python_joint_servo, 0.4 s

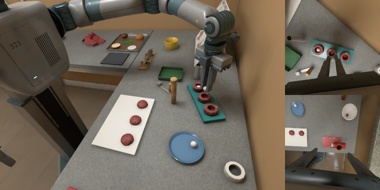R joints -14 128 22 115 -54 79 -147, 463 -408 1182, 0 0 -100, 0 -100 0, 128. L joints 94 27 -101 66 -83 83 -89, 752 217 957, 0 0 -100, 79 -61 0, 20. Torso joints 712. Base. Camera 760 -346 1420, -37 64 -67, 91 40 -12
right.servo_j([-0.237, 2.235, 0.387, 2.002, -0.946, 1.381, -2.560])
right.gripper.move(0.128)
left.servo_j([1.648, 0.466, -1.759, 1.158, -1.445, 1.456, -1.553])
left.gripper.move(0.020)
torso.move(0.712)
base.move(0.000, 0.000, 0.000)

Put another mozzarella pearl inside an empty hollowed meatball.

left.servo_j([1.629, 0.472, -1.764, 1.153, -1.457, 1.437, -1.561])
left.gripper.move(0.017)
